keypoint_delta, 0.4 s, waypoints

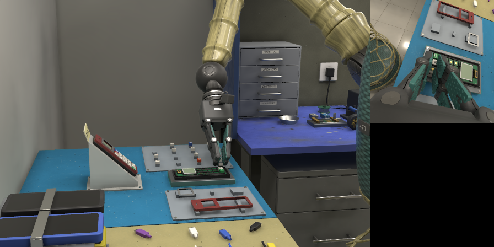R 90 391 1221, 8 74 -67, -99 -1 -13, 11. Camera 440, 0 25 97, 100 0 0

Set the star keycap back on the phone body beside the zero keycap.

R499488503496500498505501500
